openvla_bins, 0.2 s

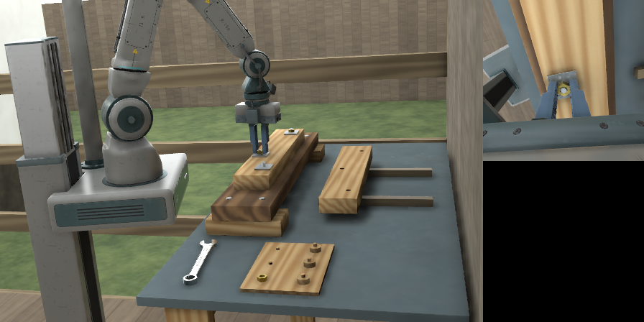R 50 -33 1686, 7 96 27, 92 3 -38, 16. Base. Camera 553, -8 -96 -27

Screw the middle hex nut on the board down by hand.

128 128 128 133 211 150 29 128 128 128
